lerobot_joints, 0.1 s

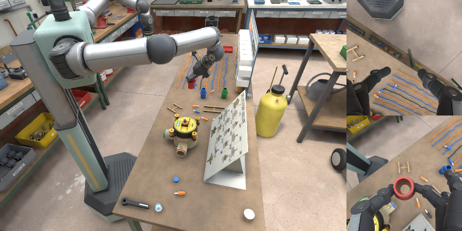R joints 100 28 -108 65 -70 50 108, 603 -112 304, -26 55 -79, 91 42 0, 27, tips 0 -23 144, 23 78 145, 0 22 146, -23 78 145. L joints 121 56 -122 120 -77 12 61, 455 303 285, 0 1 -100, -1 100 1, 50, tips 0 35 145, 23 -103 129, 0 -33 147, -23 -100 131. Torso joints 819. Base. Camera 270 -1000 857, 18 74 -65, 96 -27 -5
{"right_j1.pos": 99.7, "right_j2.pos": 27.6, "right_j3.pos": -108.0, "right_j4.pos": 64.7, "right_j5.pos": -69.9, "right_j6.pos": 49.9, "right_j7.pos": 108.5, "right_grip.pos": 22, "right_thumb_x.pos": 0.0, "right_thumb_y.pos": -23.4, "right_thumb_z.pos": 144.2, "right_index_x.pos": 23.0, "right_index_y.pos": 78.0, "right_index_z.pos": 144.9, "right_middle_x.pos": 0.0, "right_middle_y.pos": 21.5, "right_middle_z.pos": 145.6, "right_ring_x.pos": -23.0, "right_ring_y.pos": 77.8, "right_ring_z.pos": 144.7, "left_j1.pos": 121.5, "left_j2.pos": 56.0, "left_j3.pos": -122.2, "left_j4.pos": 120.2, "left_j5.pos": -77.0, "left_j6.pos": 11.5, "left_j7.pos": 61.0, "left_grip.pos": 39, "left_thumb_x.pos": 0.0, "left_thumb_y.pos": 34.6, "left_thumb_z.pos": 145.0, "left_index_x.pos": 23.0, "left_index_y.pos": -103.1, "left_index_z.pos": 128.7, "left_middle_x.pos": 0.0, "left_middle_y.pos": -32.7, "left_middle_z.pos": 146.6, "left_ring_x.pos": -23.0, "left_ring_y.pos": -100.3, "left_ring_z.pos": 131.3, "t1.pos": 818.8, "forward.pos": 0.0, "left.pos": 0.0, "turn_left.pos": 0.0}

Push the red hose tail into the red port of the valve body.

{"right_j1.pos": 99.6, "right_j2.pos": 27.8, "right_j3.pos": -107.9, "right_j4.pos": 64.9, "right_j5.pos": -69.8, "right_j6.pos": 49.8, "right_j7.pos": 108.5, "right_grip.pos": 10, "right_thumb_x.pos": 0.0, "right_thumb_y.pos": -3.9, "right_thumb_z.pos": 137.3, "right_index_x.pos": 23.0, "right_index_y.pos": 78.6, "right_index_z.pos": 145.2, "right_middle_x.pos": 0.0, "right_middle_y.pos": -7.3, "right_middle_z.pos": 133.7, "right_ring_x.pos": -23.0, "right_ring_y.pos": 77.5, "right_ring_z.pos": 144.9, "left_j1.pos": 121.5, "left_j2.pos": 56.0, "left_j3.pos": -122.1, "left_j4.pos": 120.2, "left_j5.pos": -77.0, "left_j6.pos": 11.5, "left_j7.pos": 61.1, "left_grip.pos": 39, "left_thumb_x.pos": 0.0, "left_thumb_y.pos": 34.9, "left_thumb_z.pos": 145.0, "left_index_x.pos": 23.0, "left_index_y.pos": -103.0, "left_index_z.pos": 128.7, "left_middle_x.pos": 0.0, "left_middle_y.pos": -32.5, "left_middle_z.pos": 146.6, "left_ring_x.pos": -23.0, "left_ring_y.pos": -103.3, "left_ring_z.pos": 128.4, "t1.pos": 818.8, "forward.pos": 0.0, "left.pos": -0.5, "turn_left.pos": -0.2}
